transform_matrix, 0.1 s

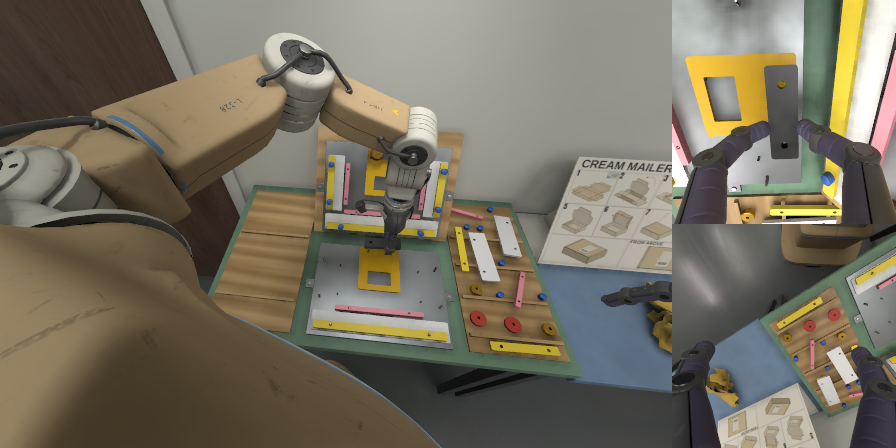R 416 -223 294, 0 0 -100, 0 100 0, 126, tips 0 -74 146, 0 74 147. L 443 188 79, 1 0 -100, 82 57 0, 23, tips 0 20 146, 0 -20 146. Base. Head 40 52. Camera 76 48 630, 47 40 -79, 64 -77 0
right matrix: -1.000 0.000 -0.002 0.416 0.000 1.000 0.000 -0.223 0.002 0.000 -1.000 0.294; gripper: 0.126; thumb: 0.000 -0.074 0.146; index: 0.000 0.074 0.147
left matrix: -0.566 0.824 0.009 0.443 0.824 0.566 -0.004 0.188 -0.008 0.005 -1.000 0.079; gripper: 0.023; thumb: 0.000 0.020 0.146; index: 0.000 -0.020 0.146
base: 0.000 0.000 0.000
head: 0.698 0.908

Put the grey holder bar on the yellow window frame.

right matrix: -1.000 0.000 -0.002 0.416 0.000 1.000 -0.001 -0.223 0.002 -0.001 -1.000 0.294
left matrix: -0.567 0.824 0.009 0.443 0.824 0.567 -0.003 0.189 -0.008 0.006 -1.000 0.078; gripper: 0.008; thumb: 0.000 0.011 0.143; index: 0.000 -0.007 0.142
